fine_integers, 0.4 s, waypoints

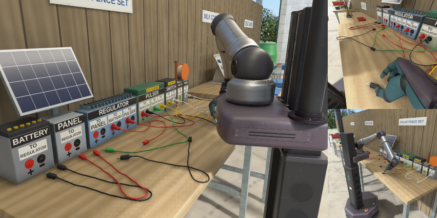R 125 -379 50, -23 53 -81, 92 40 0, 14, tips 15 26 124, 15 68 125, 6 43 74, -10 40 66, -22 39 60. Base. Camera 174 799 425, 18 -94 -27, -98 -19 0
12491,-37914,5030,-14210,-21646,-4579,1435,1495,2609,12409,1511,6767,12509,611,4320,7408,-1000,4031,6610,-2167,3904,5968,0,0,0

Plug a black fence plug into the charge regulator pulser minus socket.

11745,-36379,1570,-14164,-21776,-4481,1413,1476,2647,12419,1489,6714,12502,575,4353,7385,-1003,4046,6585,-2146,3897,5969,0,1,4
